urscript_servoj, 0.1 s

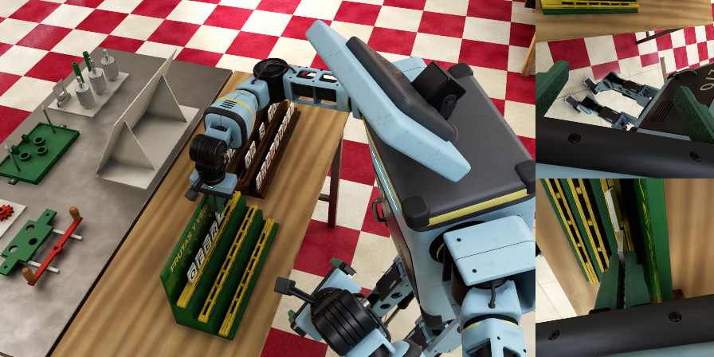R joints 96 43 -84 100 -96 91 -6, 484 -214 185, 0 0 -100, 89 -46 0, 4. L joints 94 76 -51 129 -50 75 -170, 320 211 414, 3 -70 -71, -74 -49 46, 110. Torso joints 488. Base. Camera 448 701 1253, -7 -68 -73, -99 16 -4
servoj([1.6690, 0.7455, -1.4666, 1.7439, -1.6836, 1.5840, -0.0980]) # right
rq_move(246) # right
servoj([1.6490, 1.3235, -0.8921, 2.2458, -0.8766, 1.3156, -2.9594]) # left
rq_move(0) # left
set_torso([0.488])
set_base([0.000, 0.000, 0.0000])

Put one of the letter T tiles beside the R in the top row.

rq_move(255) # right
set_base([0.000, 0.000, -0.0001])
